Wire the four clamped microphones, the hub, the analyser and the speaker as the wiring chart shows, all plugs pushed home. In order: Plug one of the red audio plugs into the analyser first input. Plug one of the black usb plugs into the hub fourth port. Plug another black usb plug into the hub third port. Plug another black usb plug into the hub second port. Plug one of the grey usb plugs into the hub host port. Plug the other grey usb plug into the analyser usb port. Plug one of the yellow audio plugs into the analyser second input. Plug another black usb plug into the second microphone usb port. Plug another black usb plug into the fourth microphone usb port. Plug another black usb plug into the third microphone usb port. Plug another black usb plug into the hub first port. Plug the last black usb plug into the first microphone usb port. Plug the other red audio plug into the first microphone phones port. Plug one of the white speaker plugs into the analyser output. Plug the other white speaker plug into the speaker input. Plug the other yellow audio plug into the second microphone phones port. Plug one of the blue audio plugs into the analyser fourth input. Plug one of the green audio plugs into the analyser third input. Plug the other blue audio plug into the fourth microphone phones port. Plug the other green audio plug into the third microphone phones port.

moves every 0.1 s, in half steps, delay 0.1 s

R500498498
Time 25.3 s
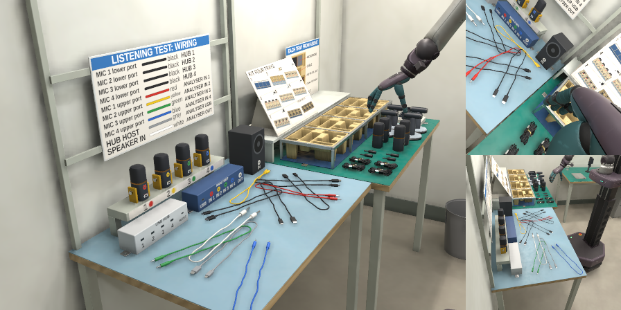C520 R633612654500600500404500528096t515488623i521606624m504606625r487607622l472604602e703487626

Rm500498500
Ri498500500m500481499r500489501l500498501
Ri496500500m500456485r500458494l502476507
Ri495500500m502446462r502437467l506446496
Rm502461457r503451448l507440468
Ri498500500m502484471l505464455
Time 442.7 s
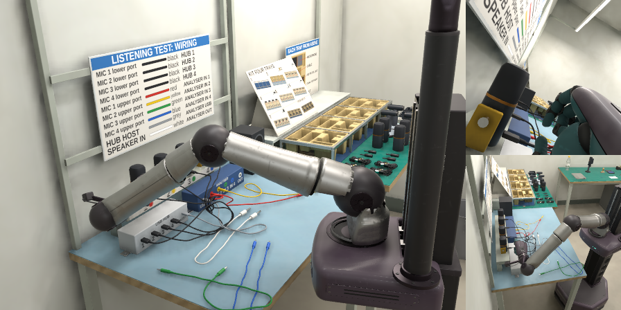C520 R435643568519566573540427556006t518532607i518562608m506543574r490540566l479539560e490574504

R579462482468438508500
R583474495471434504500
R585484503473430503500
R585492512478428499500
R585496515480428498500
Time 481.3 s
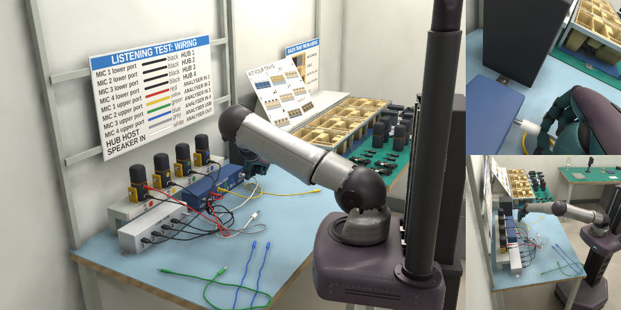C520 R508672651479597514556500583000t517538606i519552608m507545562r490543556l478542551e499585540

R471494512
R475494511
hold
hold
hold
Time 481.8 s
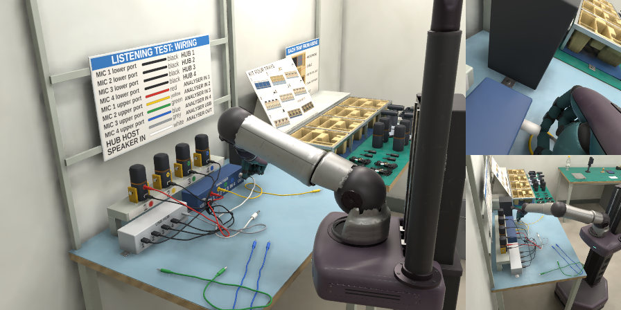C520 R506672652479597514556500583000t517538606i519552608m507545562r490543556l478542551e498587540

R491496502
R498498500
R500498500t502512492i503489491m499500502r500499502l500499501
Rt501502498i500501497m499499506r500499504l501499503
Rt501495501i499509499m500497508r501497507l501498507
Rt501494502i499510500m500499508r500498507l501499505
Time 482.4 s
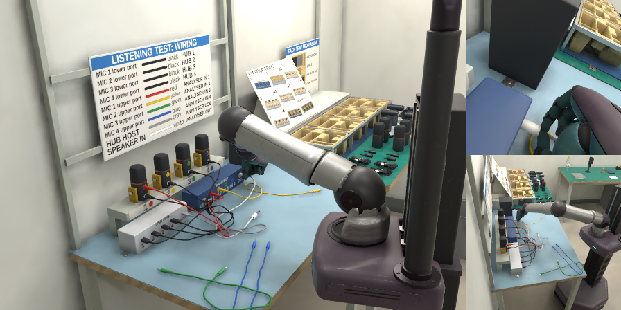C520 R506673652479597514556500583000t517538606i519553608m506545565r490542558l478541552e499586540

Rt501494502i499509501r500499505
Rt501496500i499503500m500500502l500500502
Rm500500502r500500502
R502496498t500500499i500499500l500500502
R503482496t500501500
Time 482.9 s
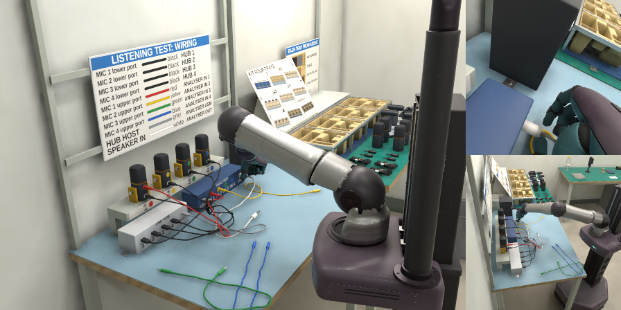C520 R506672652479597514555500583007t518531607i518563607m506543573r490540565l478540558e499586540

R501464494500502500500t500499500i500501500l500499501e493492484
R501442478500512500500t500499500e481490463
R499430457498522500500
R497436428498538500500
R496448403496552499500
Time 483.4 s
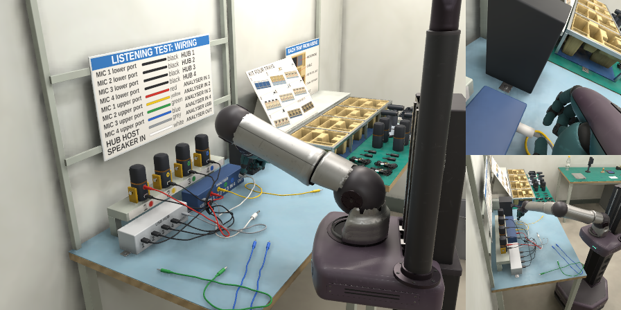C520 R506665649479597515560500580008t518530606i518564608m506543574r490540566l478539560e497584535

R495466387496562499500
R496478379496568499500
R495484376496570501500
R495488374494570501500
R495488374494570501500
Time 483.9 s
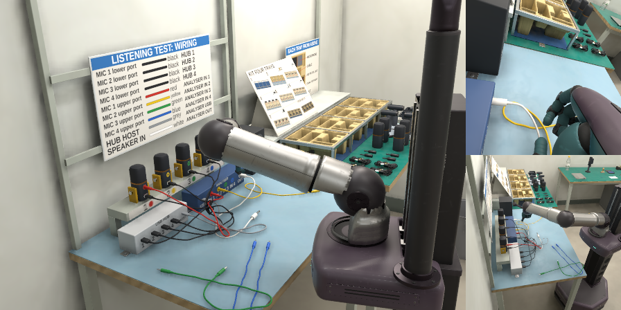C520 R505658626487597520589503546008t518530606i518564608m506543574r490540566l478539560e486589512

R495490374494570501500e481526433
R495490374493570503500
R495492374495570503500
R495494374495570503500
R497500377495570503500
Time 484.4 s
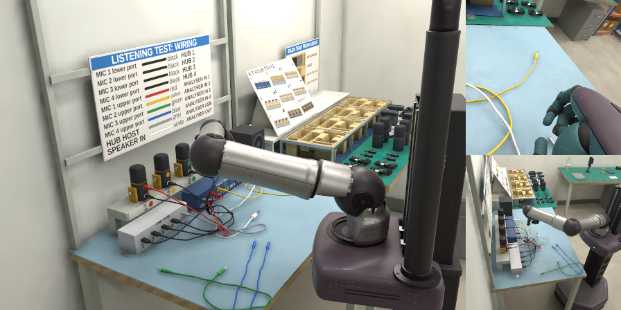C520 R504656603494598521600505504008t518530606i518564608m506543574r490540566l478539560e483592501

R497516385495566503500
R498536400495558503500e495520466
R497558426495544503500
R500570451496528501500
R501568476
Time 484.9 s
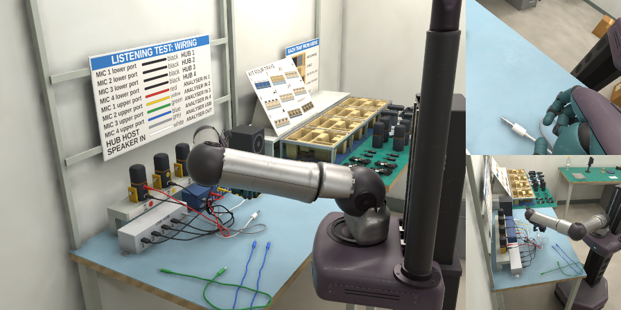C520 R503662581501598520592508461008t518530606i518564608m506543574r490540566l478539560e482595492

R502554490
R503534496
R502518498500502502500
hold
R502502500
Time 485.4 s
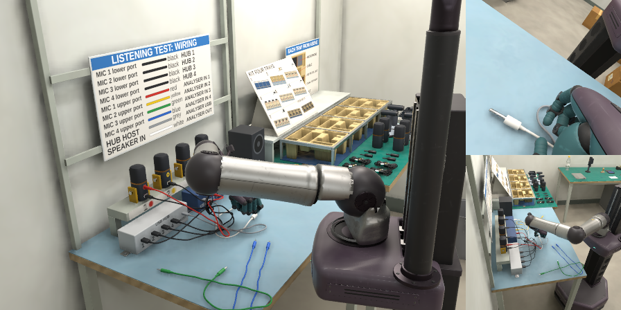C520 R503670578501598519590507457008t518530606i518564608m506543574r490540566l478539560e481599492

R502500500500500500500
hold
R505504505498500498500t500502499i500498499r500500499
R512516513497502495500t500504498i500496498m500500497r500500497l501501498
R518530520495504493500t500501500i500499500m500501500r500500499l501500500
R521540525494506491500t500499501i500501501m500500501r500500501
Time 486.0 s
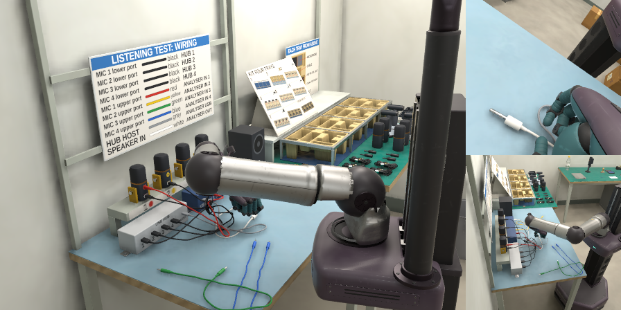C520 R504672579503598518590506456004t518533605i518561606m506543573r490540565l479539559e481600495

R520544522494506491500l500500501
R513540515
R509532508
R505520503
hold
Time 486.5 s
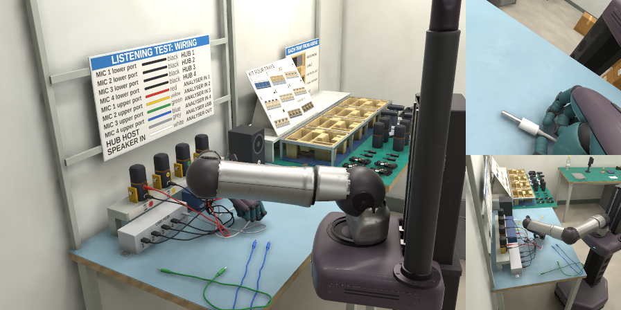C520 R506679583508599515588500453007t518531606i518563608m506543574r490540566l479539560e481605501

R502504500
hold
Rt500505500i500495500
hold
Ri501495500
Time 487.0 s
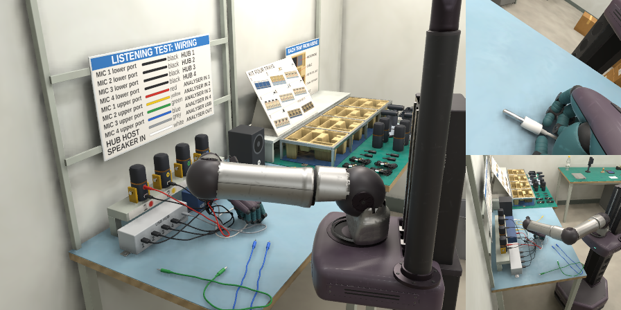C520 R507681583508598515588500453003t518534607i518560608m506543574r490540566l479539560e481606501

Ri501495500
Rt500501500i501495500
Rt500501500i500495500
Rt500500499i500498499
Rt501506496i501494496m500500497r500500497l500500498
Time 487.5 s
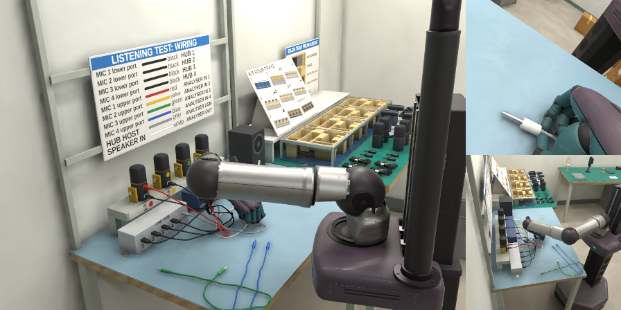C520 R507681583508598515588500453000t517536607i519554608m506543574r490540566l479539560e481606501

Rt501509495i502491495l501500497
R502496500m500500497r500500497
R502490500t501506497i501494497m500500497r500500497l501501497
R502482500t501507497m500500497r500500497e499502494
R502472498m500500497r500500497l500500498e501492496
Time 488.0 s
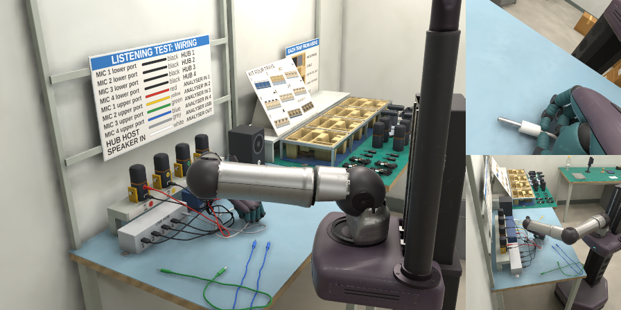C520 R507680583508599515588500453000t518537606i521552607m506543570r490540562l479540556e481606501

R502460498i500494497m500500497r500500497l500500498e501486494
R502450500
R502458500i500493496m500500497r500501498l500501498
hold
hold
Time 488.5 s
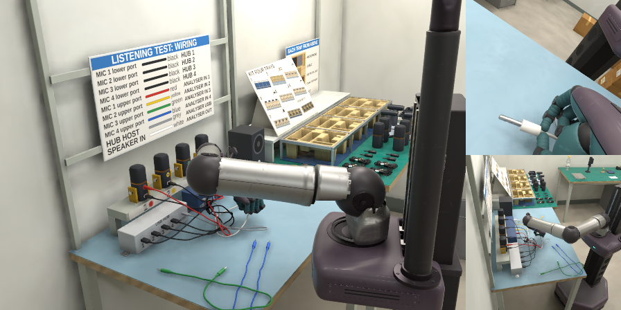C520 R507672583508599515588500453000t517537606i519552608m507543565r490540558l479540552e481603500

Rm500501498r499501499l500501499
hold
hold
R514500519m500501500r500501499
R530502541
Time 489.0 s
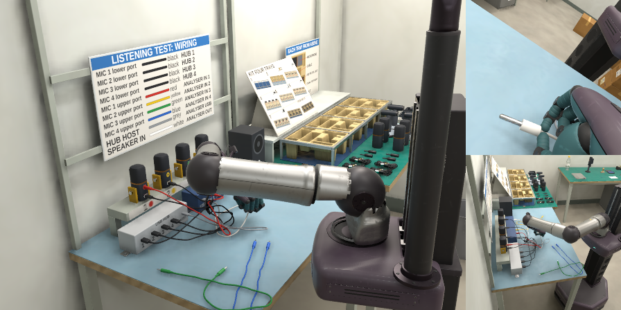C520 R507672583508599515588500453000t517537606i519552608m507544563r490541557l478542551e481602500

R553504570
R567504591
R581504613500494498500e519516604
R590502629500486498500e526524612
R596500638500474500500
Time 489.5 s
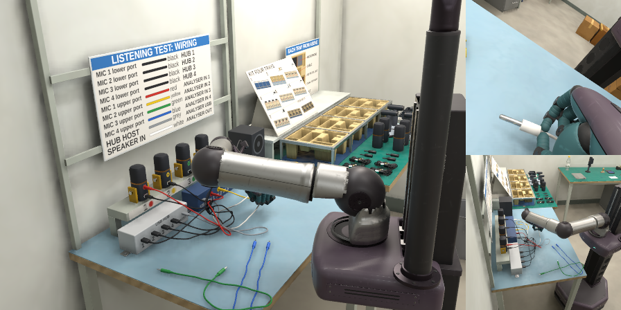C520 R518673599508599515589500454000t517537606i519552608m507545563r490542556l478542551e483603513

R595498644502462500500t502509496i502492495r500501499
R594496646502448500500t501510495i502490494
R590494645502438500500t502512494i502489493e543500589
R583492644502432500500t502513493i502488492e545496581
R574490638504428499500t502515492i502486491e546490575
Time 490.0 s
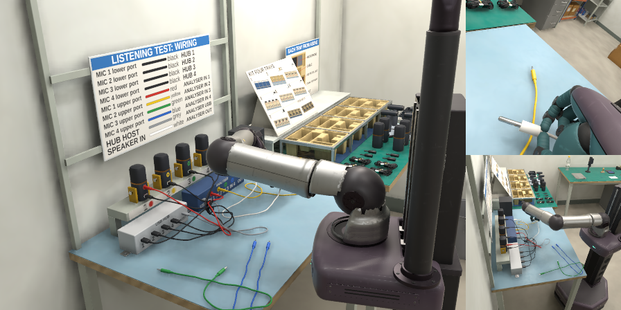C520 R536672628503599516599500483000t517538606i519552608m507545563r490543556l478542551e490605535

R556490626506426499500t502515491i503486491e542484562
R538490614508426500500
R522490603510426502500t503516491i503486490
R510488592511426504500
R503488582511428504500
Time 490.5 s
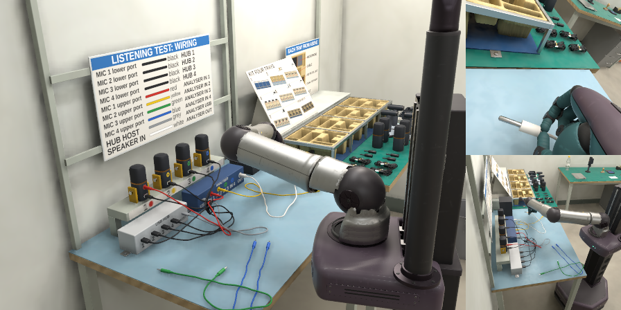C520 R545671655492598519592500538000t517538606i519552608m507545563r490543556l478542551e501599549

R497488573511432506500
R495490562511440506500
R493490552509448506500
R494490540507460504500
R494490529505470503500
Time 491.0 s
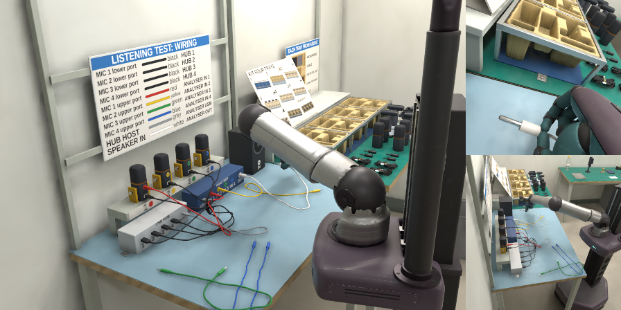C520 R544670668481596518570500571000t517538606i519552608m507545563r490543556l478542551e514587558

R496492518504482503500
Rt502512493i502489493m500500499
Rt501507496i501493496l500500499
R500498498502498500500
hold
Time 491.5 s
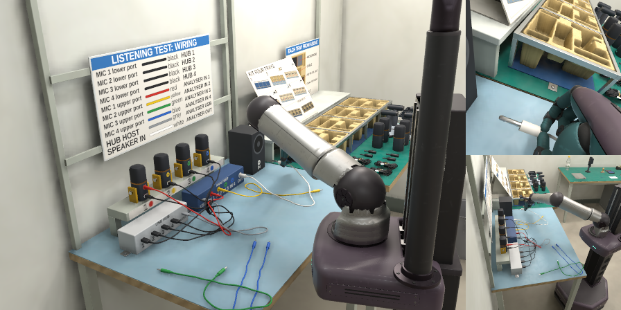C520 R544669670479596518564500577000t517537606i519552608m507545562r490543555l478542550e518585560

hold
R500498498
hold
hold
R501498496
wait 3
R484496509495502497500
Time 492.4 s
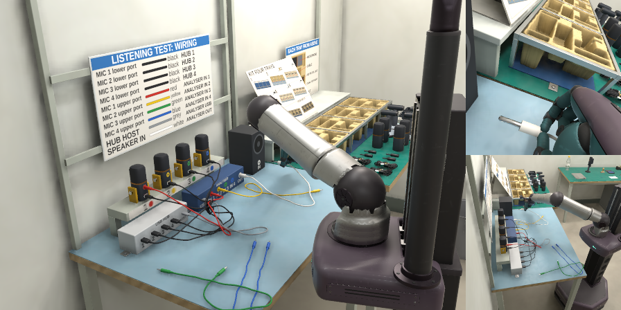C520 R544669670479596518564499577000t517537606i519552608m507545562r490543555l478542550e518584559

R469496520491502492500
R453506529492502490500
R449516530493502493500
R456520526
R465518519
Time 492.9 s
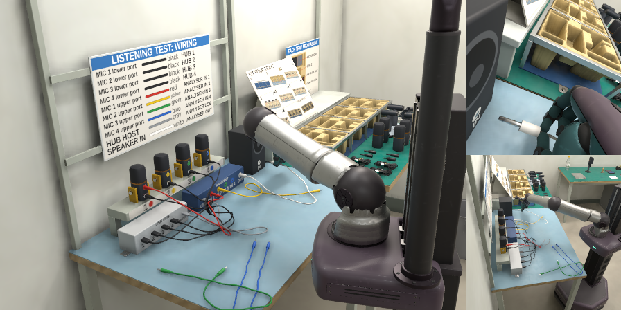C520 R537671674483598514565500576000t517537606i519552608m507545562r490543555l478542550e515593561

R479512512
hold
hold
hold
hold
R502498498502498502500
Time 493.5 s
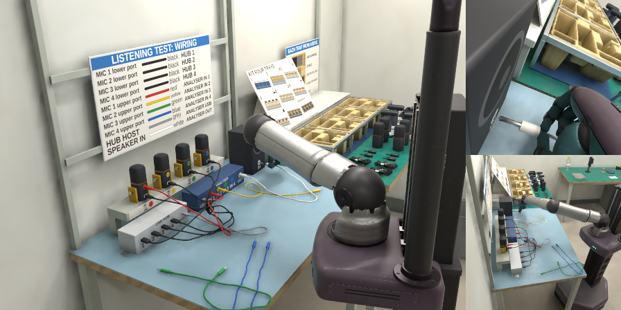C520 R533673677484598514565500576000t517537606i519552608m507545562r490543555l478542550e515598562

R500498498503498505500
R500498500503498505500
R498498502
R495498503
R491498504
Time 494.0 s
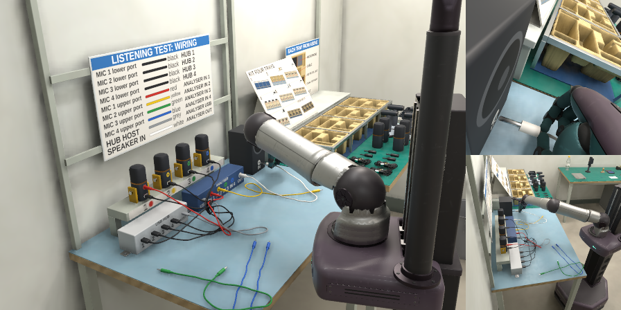C520 R532673677481597515564501577000t517537606i519552608m507545562r490543555l478542550e516597562

R491498504
R489498504
R491496504
hold
hold
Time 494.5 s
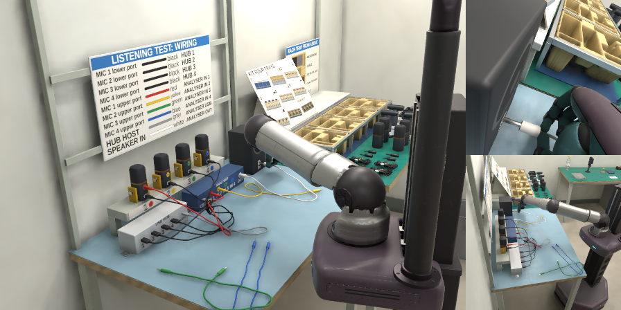C520 R530673678481597515564501577000t517537606i519552608m507545562r490543555l478542550e516599563

hold
hold
R500498500500492500500t502509496i502492495
R496496501502482500500
R493496505502478500500
R491496504t501506497i501495497m500500501r500500501l501500501
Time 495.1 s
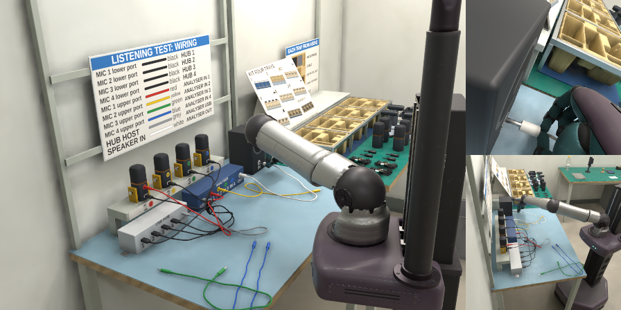C520 R530673679481597514561501579000t517538606i519552608m507545562r490543555l478542550e517598563

R489496506t501504498m500499503r500499502l501499502
R485494505m500499504r500499503l501499503
R481494504m500499504r500499503l501499503
R478492506m500500503r500499503l500499503
R476492505m500500503r500499503
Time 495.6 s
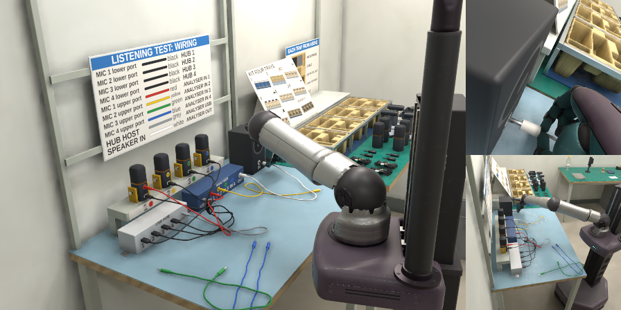C520 R529673680480597513556500583000t517537607i519552608m507544566r490542559l479540553e518597564

R480494506
R478494506m500500502l501500501
R476494507r500500501
R474494509
R469494512
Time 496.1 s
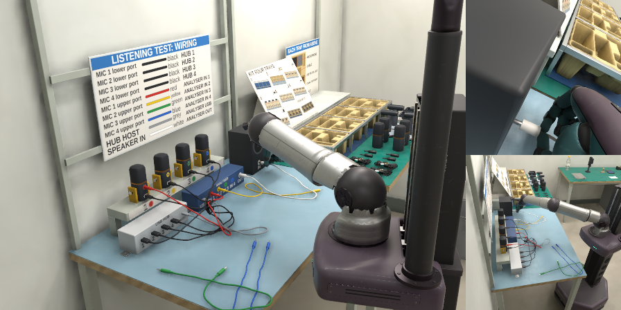C520 R528672680480597513556500583000t517537607i519552608m507544569r490541562l479540556e518598564

R469494512
hold
hold
hold
hold
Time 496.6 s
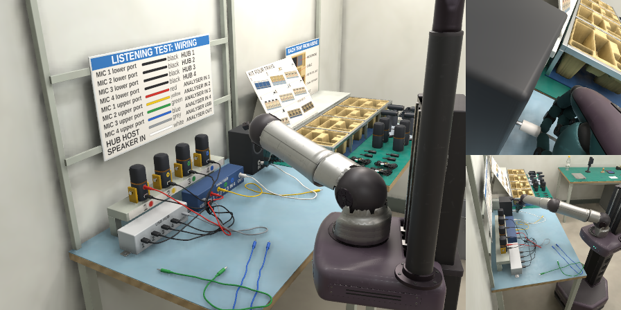C520 R528672681481597513557500582000t517537607i519552608m507544569r490541562l479540556e519599565

R467492510
R479496502
R477496501
R473496505
R472496506
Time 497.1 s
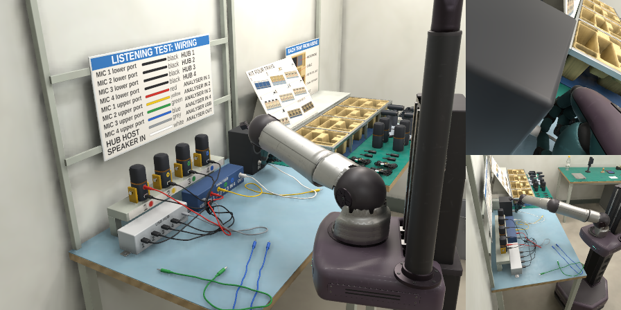C520 R525672682480597513556500583000t517537607i519553608m507544570r490541562l479540556e518600565

R470496508
hold
R470494508
hold
R470494508
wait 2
R483496505
R491498502502496500500i501495498m500500501l500500501
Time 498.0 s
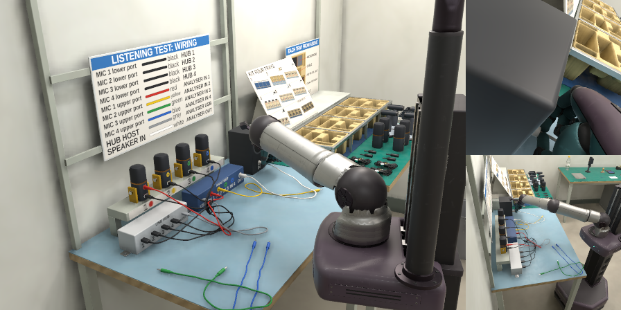C520 R525672682481597513557500582000t517537607i519553608m507544570r490541562l479540556e519600565

R494498501t501502498i500498498m500500502r500500501
Rt501498500i500505499r500500502l500500502
R492498500t501495501i499509500m499500502r500499503
Ri499509501m499500502r500500502l500500502
Rt501495501i499507501m500500502r500500502
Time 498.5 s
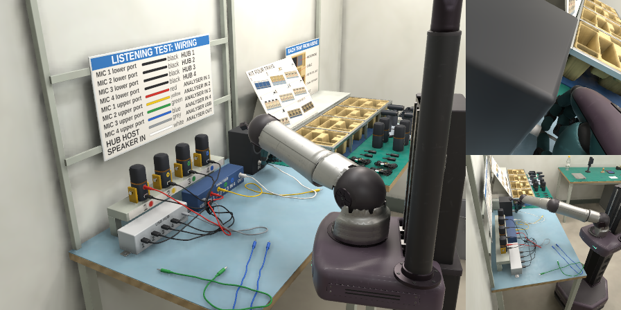C520 R525672682480597513555500583001t516535606i518559607m506544572r490540565l479540558e518599565

Ri500502500m500500502
Rt503496501
R496494497500502500500i500499500
R511484488500508500500t501501500
R519466479498514498500t499500500i499501500
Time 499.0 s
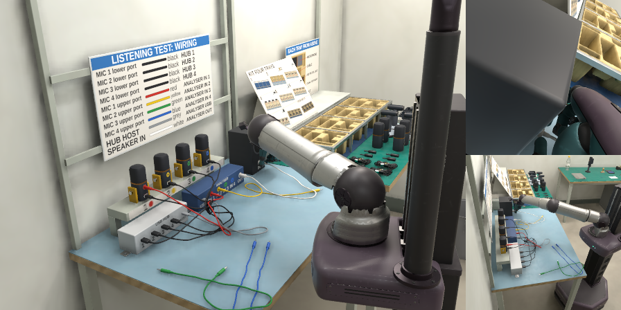C520 R524672682480597513556500583008t518530607i518562608m506544574r490540566l479540559e518599565

R527440469498522498500
R530420461497528495500i500501500
R537432450496542497500
R541454441498556498500
R542484433498568500500
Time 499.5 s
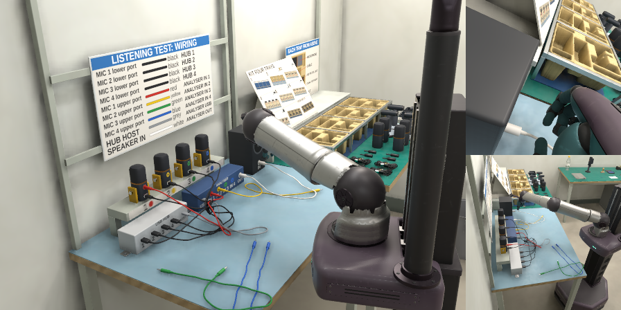C520 R529662676484598515568500574008t517530607i518563608m506544574r490540566l479540559e514593560

R543500431498574500500
R543510431498576500500
R543514431498576498500e476542489
R543516431498576498500e483544494
R543518429498576500500
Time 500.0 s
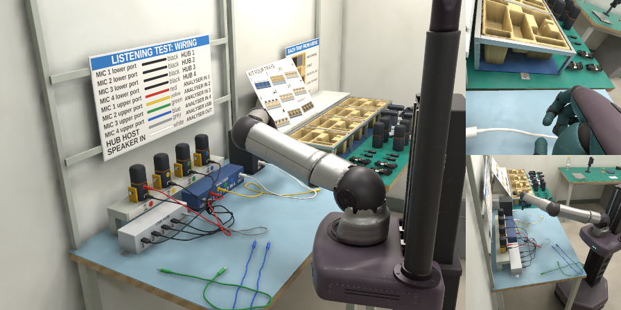C520 R538661664492598520594501533008t517530607i518563608m506544574r490540566l479540559e507598554

R543518429498576500500
R545520432496576499500
R545518432496576499500
R545520432496576501500
R543520431498576502500
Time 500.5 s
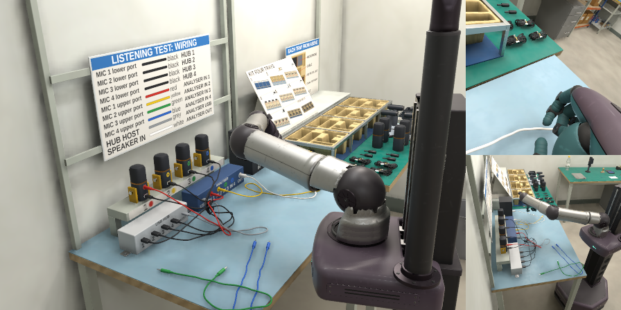C520 R548665649504598519597501476008t517530607i518563608m506544574r490540566l479540559e507604556

R545518432498574502500
R542518435498572502500
R539516439498568502500e522514521
R536514446498560502500
R530512453498550502500
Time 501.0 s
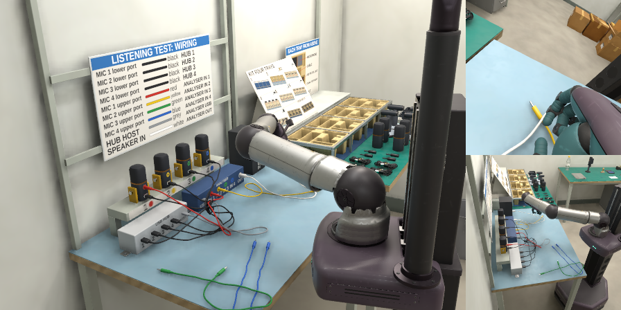C520 R555669637511598515576501435008t517530607i518563608m506544574r490540566l479540559e510605559

R524510464498540502500
R518506473498530502500
R512504482
R506500489500510500500
hold
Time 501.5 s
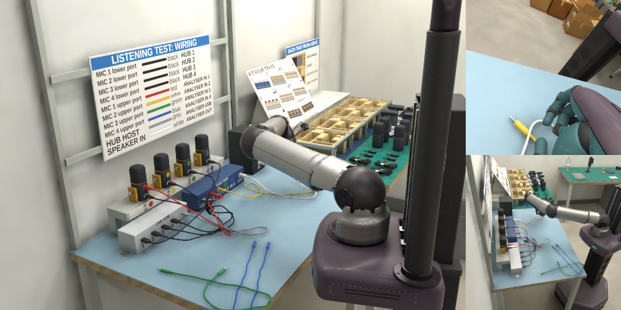C520 R560671630514598510555501417008t517530607i518563608m506544574r490540566l479540559e513606562

hold
hold
R512510502500502500500
R521522508
R531536510498504500500
